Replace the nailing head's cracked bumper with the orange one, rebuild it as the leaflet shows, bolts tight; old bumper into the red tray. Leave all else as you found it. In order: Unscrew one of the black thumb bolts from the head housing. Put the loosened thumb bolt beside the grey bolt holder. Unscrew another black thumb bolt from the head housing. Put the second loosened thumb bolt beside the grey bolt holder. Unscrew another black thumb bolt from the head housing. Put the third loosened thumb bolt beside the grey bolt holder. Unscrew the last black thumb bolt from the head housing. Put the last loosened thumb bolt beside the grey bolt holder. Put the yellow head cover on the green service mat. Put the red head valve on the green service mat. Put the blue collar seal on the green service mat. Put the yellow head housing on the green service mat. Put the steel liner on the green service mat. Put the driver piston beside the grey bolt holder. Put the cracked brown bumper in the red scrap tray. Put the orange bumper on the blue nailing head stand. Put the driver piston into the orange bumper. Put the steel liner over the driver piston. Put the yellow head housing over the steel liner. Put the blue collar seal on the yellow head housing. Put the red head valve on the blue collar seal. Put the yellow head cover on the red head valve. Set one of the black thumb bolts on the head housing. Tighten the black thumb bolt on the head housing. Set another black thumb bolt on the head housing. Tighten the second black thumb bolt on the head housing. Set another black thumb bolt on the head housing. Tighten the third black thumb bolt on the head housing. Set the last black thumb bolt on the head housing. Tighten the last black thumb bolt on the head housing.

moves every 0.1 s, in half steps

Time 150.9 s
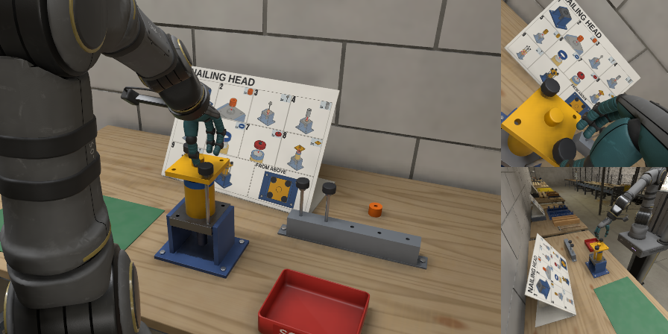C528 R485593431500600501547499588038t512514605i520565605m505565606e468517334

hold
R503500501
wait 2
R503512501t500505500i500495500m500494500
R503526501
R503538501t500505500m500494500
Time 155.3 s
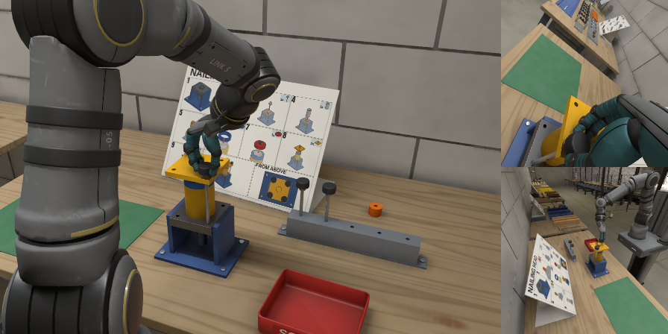C528 R485600431501600501422500563020t512522604i520555605m505555606e470521353

R501502502498376501500t502518494
R502502499498374501500t501518495i499493498m500491496
R502502499498374501500t500517495
R502502499498374501500m500492497
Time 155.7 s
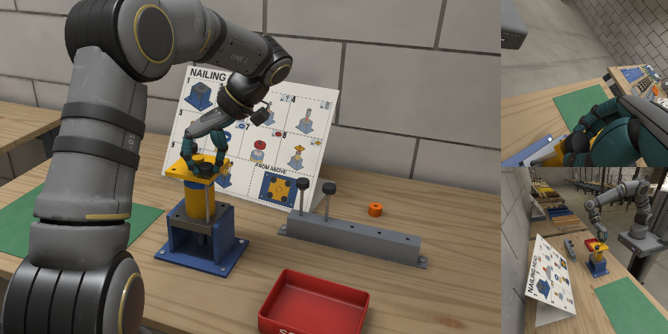C528 R485600431500600501400500493020t513522604i520555605m505555605e473530369

R502502499498376501500
R502500499498390501500
R502500499499410498500i499494498
R502500499499444498500t499516495
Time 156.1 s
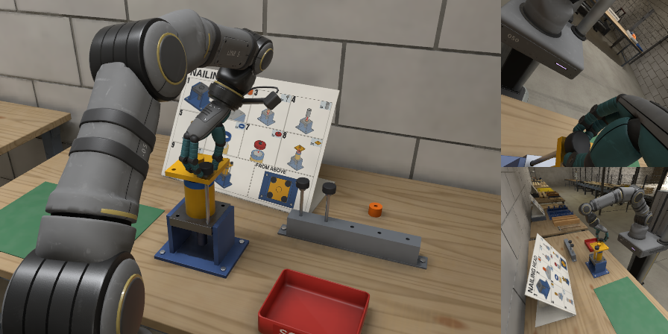C528 R485600431500600501423500436020t513522604i520555605m505555605e474539378

hold
hold
Rt499511497i499496499m500494498
hold
R502500499500502500500t500509498i499497499m500495498
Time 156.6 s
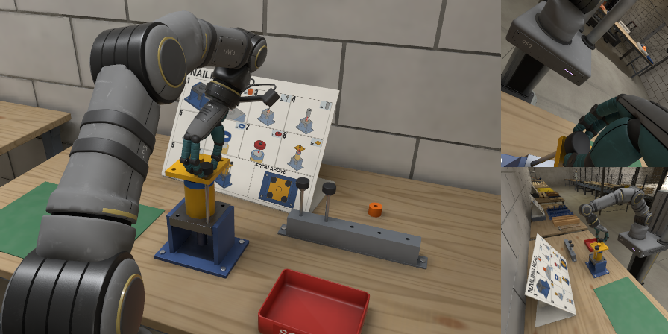C528 R485600431500600500428500431021t512522604i520556605m505555606e474540380

R503500501500514500500t500503500i500499500m500498500
R503500501500532500500t500499500i500501500m500501500
R502500499500568500500i500501500m500501500
R500500500500602500500t500498500i500502500m500502500
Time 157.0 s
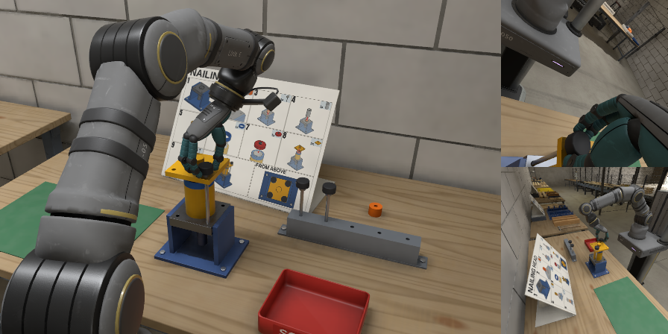C528 R485600431500600500413500451024t512520604i521557605m505557606e475538378

R502500499500626500500t501498500i500502500m500502500
R502498499500634500500t501497500i500503500m500503500e483438428
R502498499500636500500i500501500
R500496500501636502500t500499500i500501500m500503500
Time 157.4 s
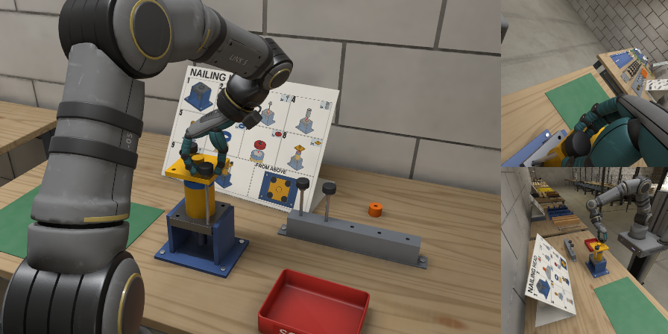C528 R485600431501600500404501528030t513517604i521559605m505560606e473528366

R502498499501636502500i500501500m500502499
R502498499500636500500
R502498499500634500500
R502500499499630498500
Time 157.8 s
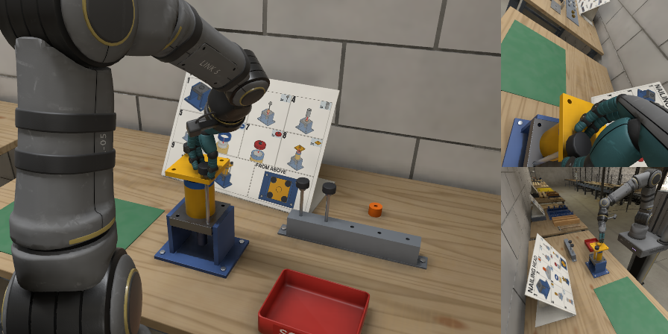C528 R485600430500600499454501589031t513517604i521560605m506560605e469519348

R503500501502610499500
R504498502502590499500
R502496503502574499500i499501500
R500498504500568500500
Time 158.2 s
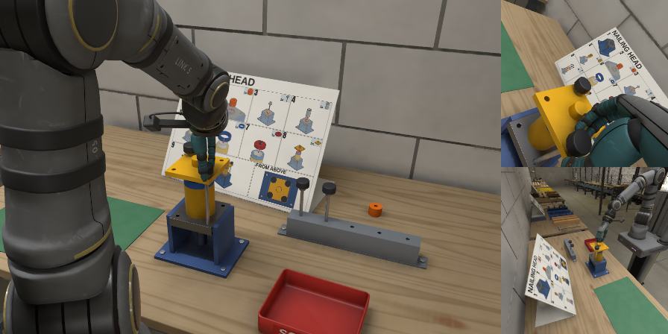C528 R485600430500600499507501600031t513517604i520561605m505561605e468517338

R499498503502566499500
R501500502502568499500
R504498502502568499500
R504498502502572499500
